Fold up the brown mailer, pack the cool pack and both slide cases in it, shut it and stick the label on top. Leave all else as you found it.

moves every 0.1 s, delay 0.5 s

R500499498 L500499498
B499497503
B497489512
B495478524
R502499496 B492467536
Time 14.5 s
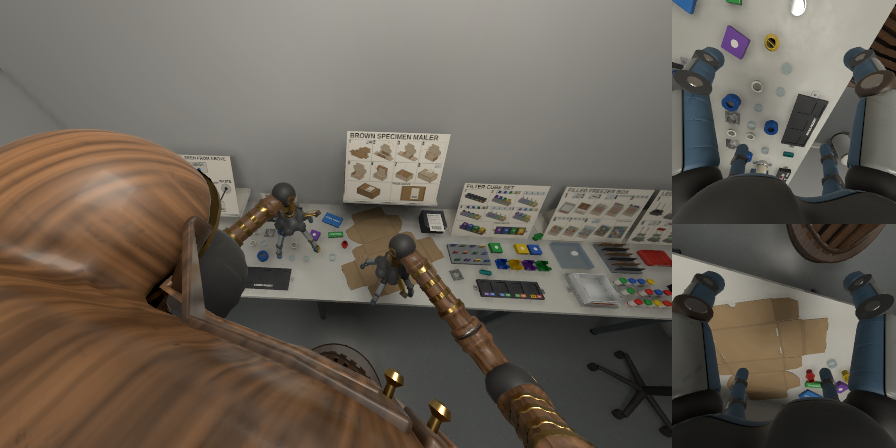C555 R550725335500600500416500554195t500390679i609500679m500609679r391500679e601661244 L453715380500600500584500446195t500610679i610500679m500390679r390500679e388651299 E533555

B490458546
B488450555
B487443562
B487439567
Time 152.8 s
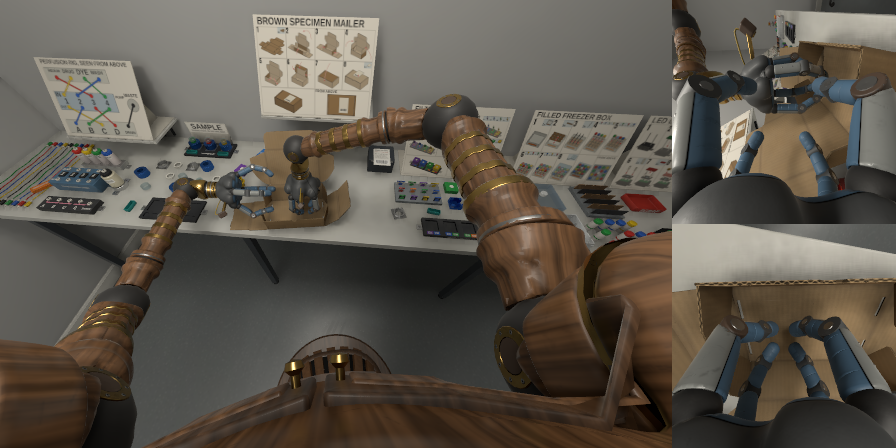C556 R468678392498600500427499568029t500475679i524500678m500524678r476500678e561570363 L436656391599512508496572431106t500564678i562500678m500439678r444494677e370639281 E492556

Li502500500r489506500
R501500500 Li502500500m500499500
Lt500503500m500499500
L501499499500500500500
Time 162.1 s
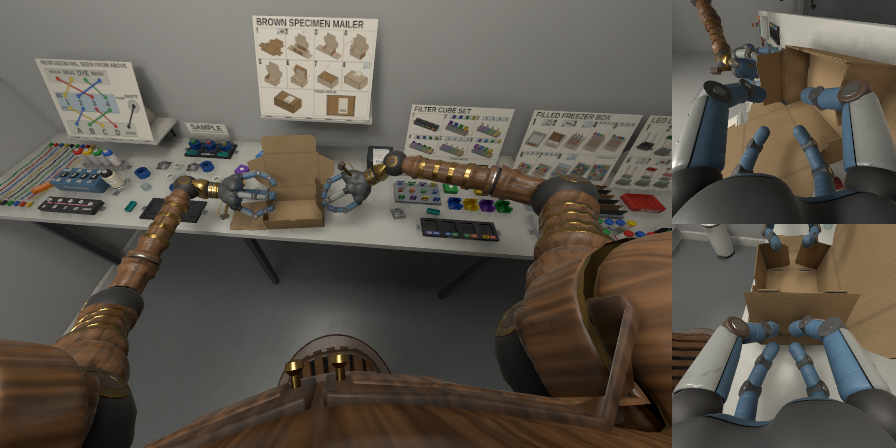C556 R491667390421561495538555574028t500477679i524500678m500525679r476500679e627597332 L437660390597524508488570430073t500546678i547500678m500453678r461496676e367638280 E492556

Rt500499500 L500502498500501502500t500494500i494500500m500507500r506500500
L501501497500501502500t500502505i505498506m500497505r496498506
Lt500508506i511498508m500491507r490498507
L500500499t500511506i515498508m500487507r486499508
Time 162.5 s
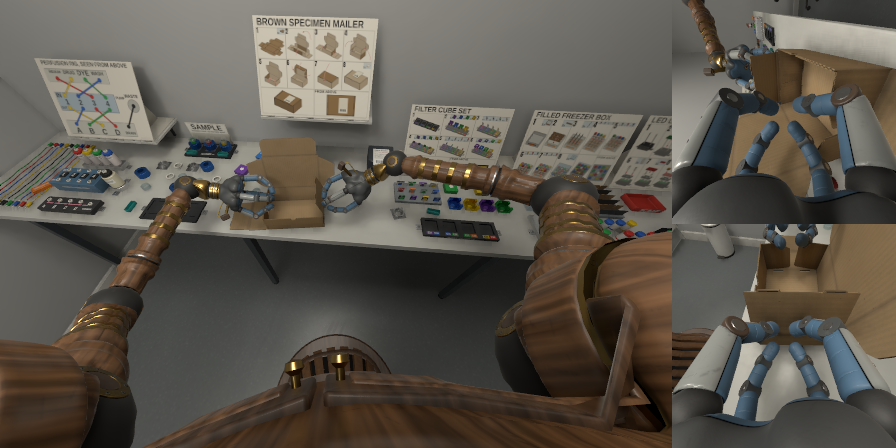C556 R491667389421561495538556574029t500476679i524500678m500525679r476500679e627597332 L437663390596527507485569429024t500526670i517500667m500482667r483499667e367638280 E492556

Lt500512506i515499507m500486507r484500508
Lt500511505i512500505m500488505r484501507
Li509500504m500491504r485501506
Lt500508502i507500502m500493502r485501505
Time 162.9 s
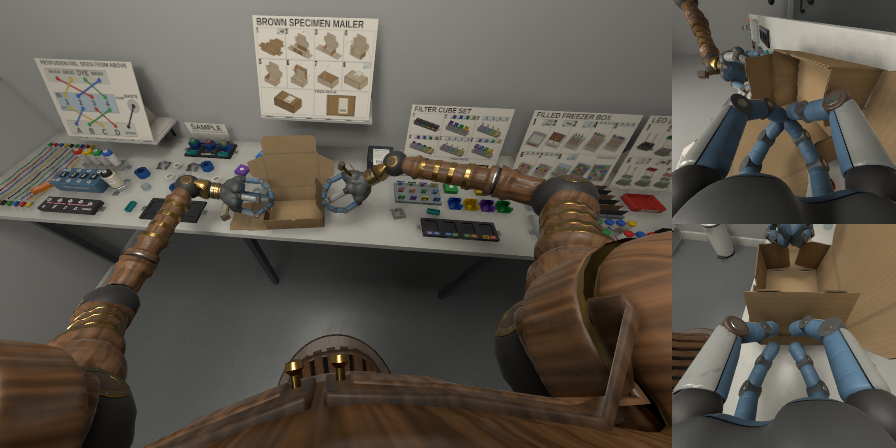C556 R491667389421561495538556574029t500476679i524500678m500525679r476500679e627597332 L437664389595530506482568429010t500518670i511502667m500488668r489501667e365637281 E492556

Lt500507502m500495501r485502505
Li504500501m500496501
Rt500500501 Lt500506502m500497501r486503505
Li502500501
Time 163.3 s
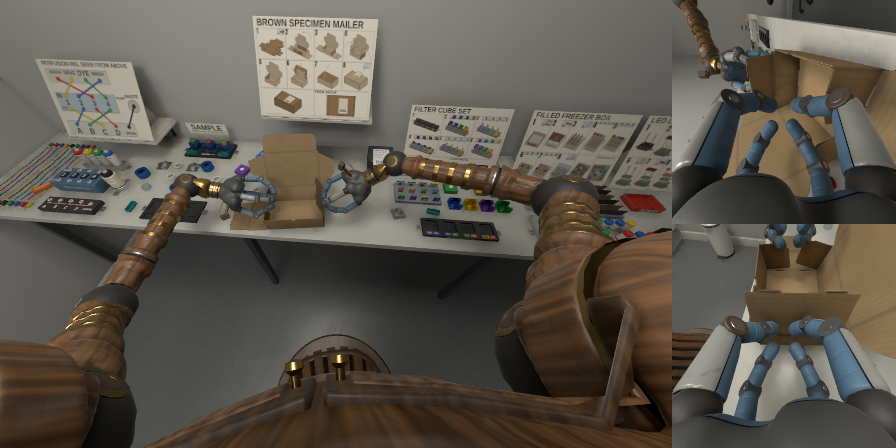C556 R491667390421561495538555574029t500476679i524500678m500525679r476500679e627597332 L437664389595531506482568429036t500528676i528500676m500472676r481499672e365636281 E492556

Li502500501r487503504
hold
L501507499497500499500t500497501i489500498m500511498r499503502
L501510499493499500500t500489496i477500491m500522491r510503496
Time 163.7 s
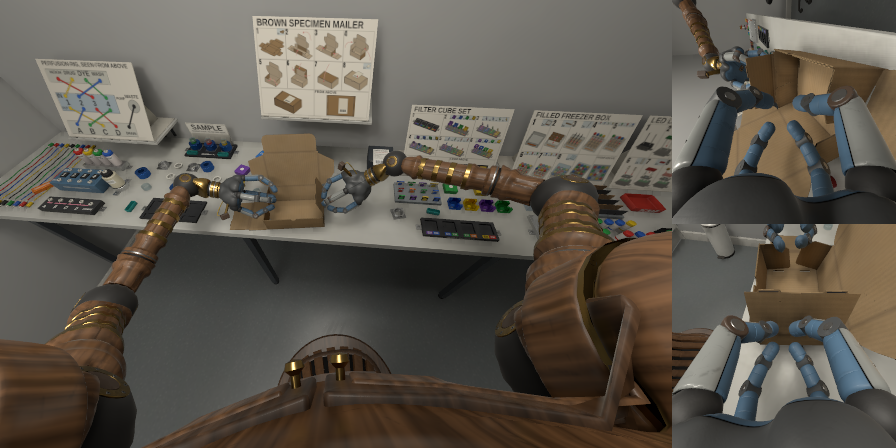C556 R490667390421561495538556574029t500476679i524500678m500525679r476500679e627597332 L437663390595532506482568429045t500531676i534500677m500466677r477497674e365636281 E492556

L500511499493499500500t500482492i468500484m500532484r520503489
L500507500496500499500t500488494i479500489m500521489r512502493
L501502499t500500501i499500500m500501500r497501502
Rt500500499 Lt500508505i510499506m499492505r488499507
Lt500509505i512499507m499490506r486499508
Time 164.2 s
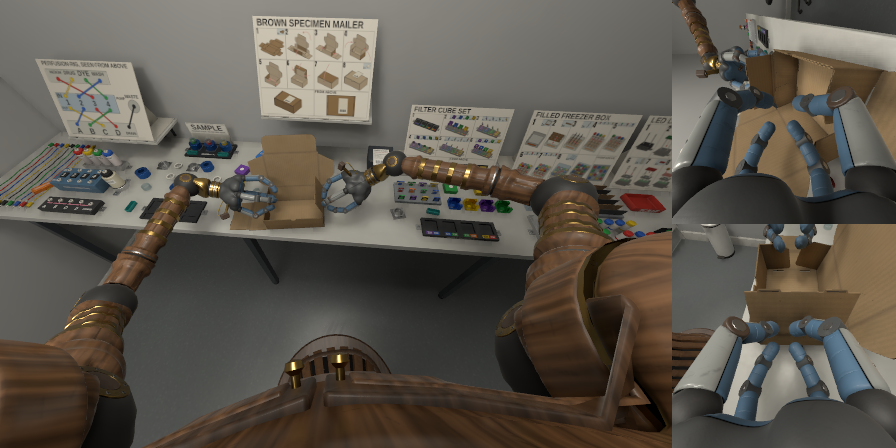C556 R490667390421561495538556574029t500476679i524500678m500525679r476500679e627597332 L437664390594532505481566427038t500528676i530500677m500470677r480497673e364636281 E492556

Lt500510504i512499505m499490505r485500507
Lt500509504i509500504m500492504r486501506
Rt500499501 Lt500509504i507500503m500493503r486501506
Li505500502m500495502r486501506
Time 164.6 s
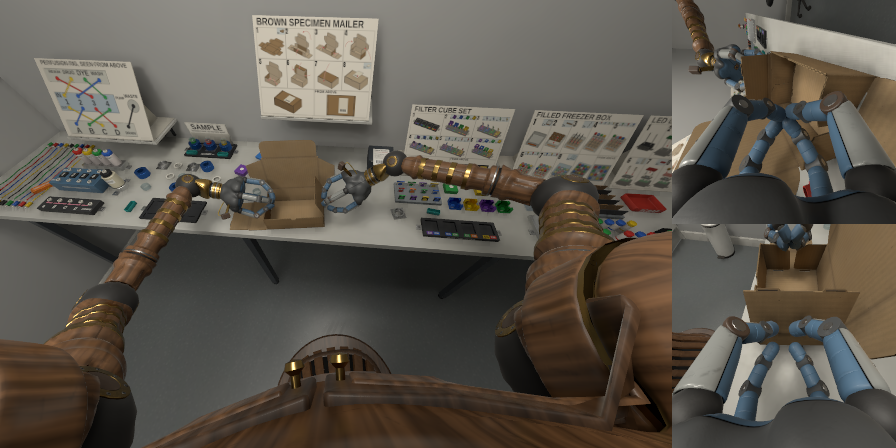C556 R491667389421561495538556574029t500476679i524500678m500525679r476500679e627597332 L437666389594533504482562424010t500517672i512501669m501487670r491500668e365635282 E492556

Rt500498501 Lt500507503m500496501r485501506
Li503500501m500497501
L500505500499500499500t500503502i496500500m500504500r491501505
L498509500495500499500t500498500i489500497m500511497r497501502
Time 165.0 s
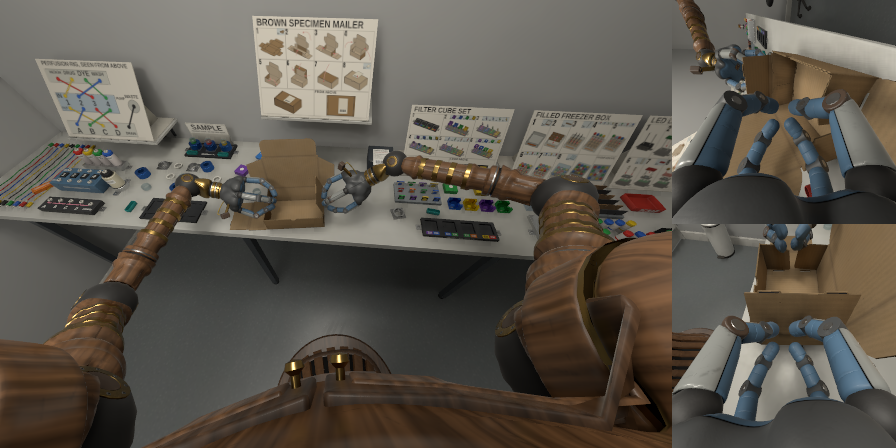C556 R491667390421561495538555574028t500477678i524500678m500525679r476500679e627597332 L437665389594533504482562424028t500523675i525500676m500476676r485499672e365635282 E492556

L498511499493500500500t500493497i482500493m500518493r504501499
L499509499495500500500t500495497
Lt500501500i497500498m500503498r493501503
Lt500505504i505500503m500496502r488501506
Lt500507505i509500505m499493503r485501508
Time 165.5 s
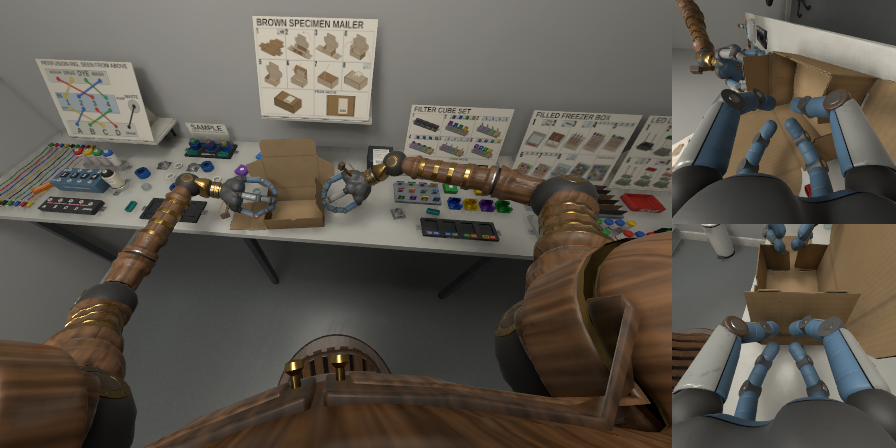C556 R490667390421561495538556574029t500476679i524500678m500525679r476500679e626597332 L437665389594533504482562424034t500526677i529500678m500471678r484499673e364635282 E492556

Rt500500501 L501504499t500508504i508500504m499493503r484501508
Lt500508503i506500502m500494502r484501507
Lt500508503i505500502m500495502r484501507
Rt500500499
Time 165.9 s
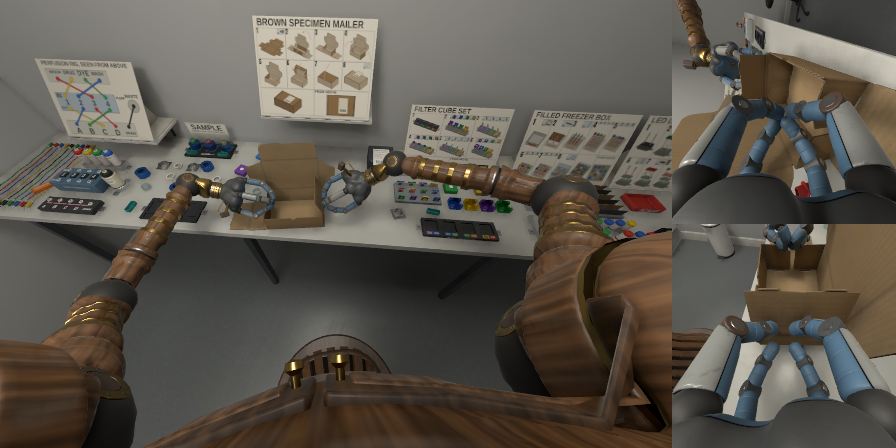C556 R491667390421561495538556574030t500475679i524500678m500525679r476500679e627597332 L436667389594534502481556420011t500516672i513500672m501485673r493499669e364634283 E492556

Lt500507503i503500501m500497501
R498500500500500499500 Lm500498501r484500507
R492501499500500495500
R486503498500501493500
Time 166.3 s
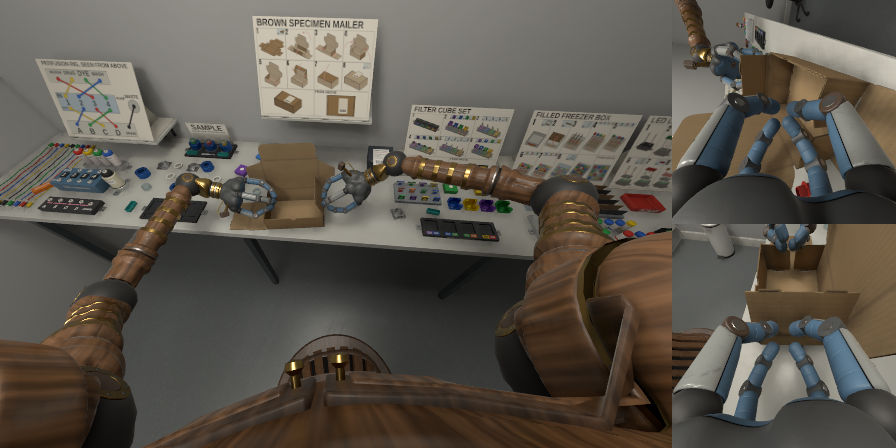C556 R490667390421561495538555574029t500476679i524500678m500525679r476500679e627597332 L436667389594534502481556420022t500519675i522500676m500478676r490500671e364634284 E492556

R488507499501501493500t500500501 Li501500501
R494509501i501500501
R498512501500500501500t500500501 Lm500499500r484500506
R499515500499500505500m500499500
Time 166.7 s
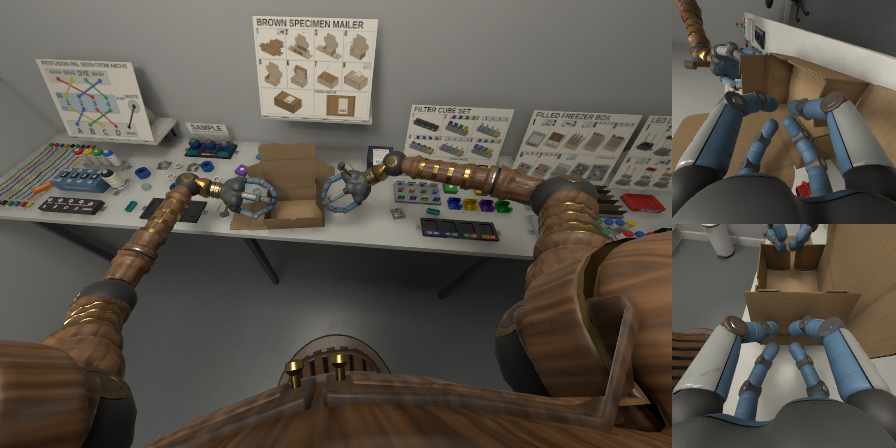C556 R490667390421562495539555574029t500476678i524500678m500525679r476500679e626597333 L436667389594535502481556419027t500521675i526500678m500474678r489500672e364634284 E492556

R500517499499501507500i501503501r500499500
R500516499500501507500t500504498i500505500r500499500 Lt500506503
Ri498506500m501500500
Rt500507497i497507499
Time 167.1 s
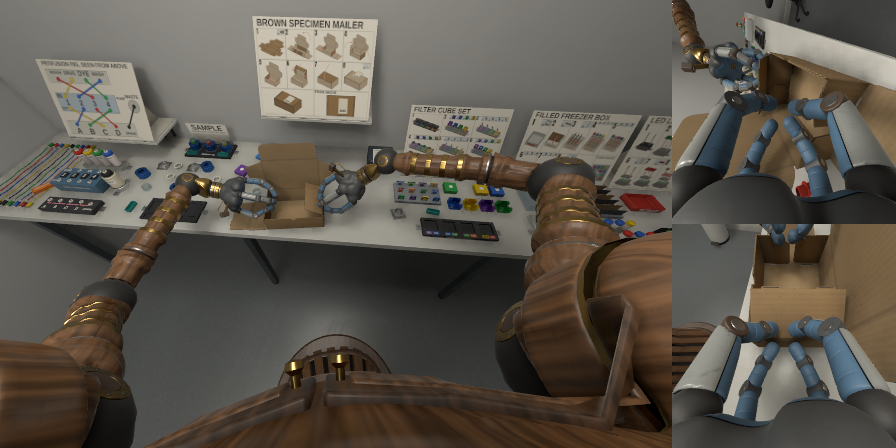C556 R487669390427568496544551574030t500475679i523499678m500525679r476500679e622590339 L436667389594535502481556419028t500521676i527500679m500473678r488500672e364634284 E492556

R498507498t500508497i496508499m502502501r498498501
Rt500509496i496508498
Rt500510495i495509497
Rt500511495m502503502
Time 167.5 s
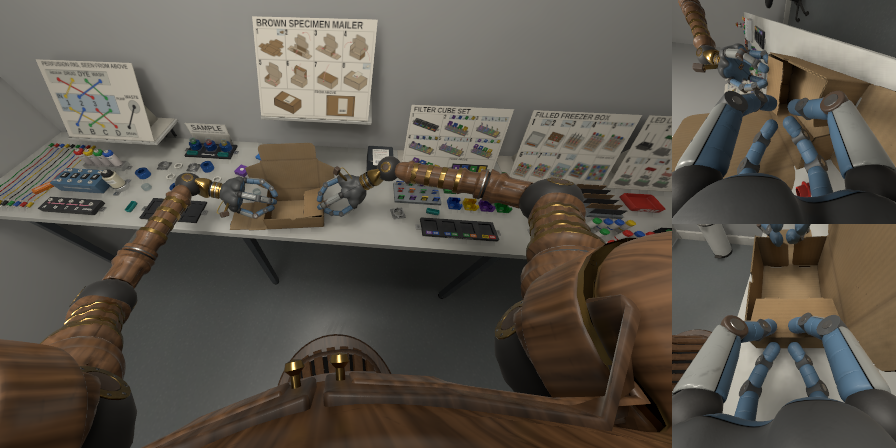C556 R487673391421561496539556573032t500472681i527496680m499523678r477501678e623603333 L436667389594535502481556419029t500522676i527500679m500473678r488500672e364634284 E492556

Rt500511495i494509497
R498506499t500512495m502503502r498497502
Rt500512494i493509497
Rt500512494i492509496m502504502r497496502
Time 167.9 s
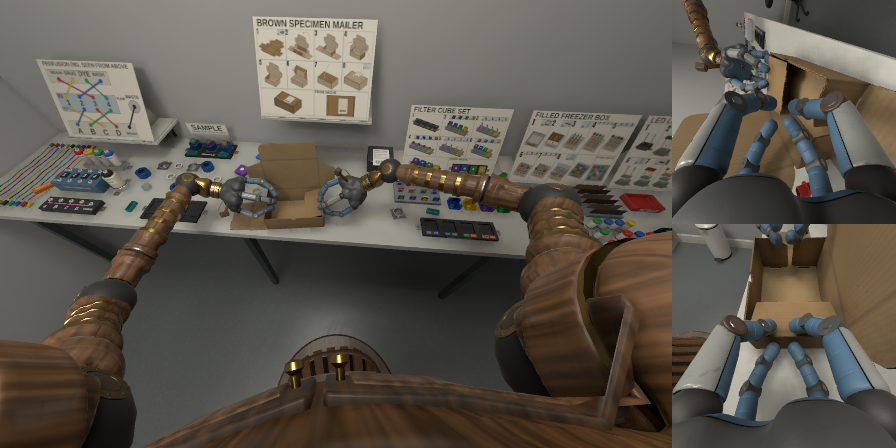C556 R487673391420560496539556573031t500471681i527497680m499522678r477501678e623604333 L436667390594535502481556419030t500522676i527500679m500472678r488500672e364634284 E492556

Rt500513494
Ri491509496m502504503r497495502
Rt500513494
Ri490508496r496494502
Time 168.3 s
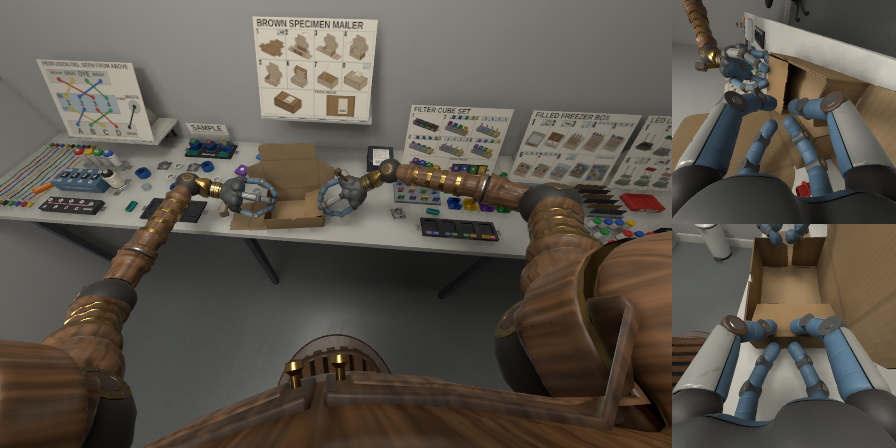C556 R487673391420560496539556573030t500473680i527498680m500523678r477501678e623603333 L436667390594535502481556419030t500522676i527500679m500472678r488500672e364634284 E492556

Ri490508495 L500504501t500503502i496500499m500504500r489500506
Rt500513493i490508495m503504503 L498495500t500500501i491500497m500509498r493500504
Ri490508495r496494502 L496484500t500496498i485500494m500515494r499500501e495494502
Ri490508495m503505503r496494502e496503502 L500477500503501501500t500490494i481500490m500520490r510500494e492489502
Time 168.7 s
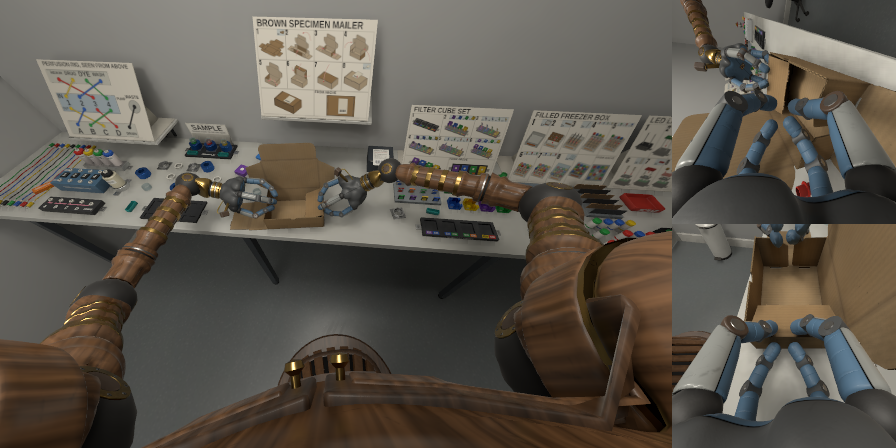C556 R487673391420560496539556573029t500474680i527500680m500523678r477502678e623603333 L436667390594535502481556419030t500522676i527500679m500472678r488500672e364634284 E492556

Ri489508495m504505503 L506477500506501506500t500493497i488500495m500512495r509500496
Rm504506503r496494502 L516481501508501510500t500505504i510500506m500490506r491500506
L525487502509502513500t500506504i507499505m500493505r493499505
Rt500511495i489508494r497493502 L533493502505501516500t500497498i494499497m500506497r506499497
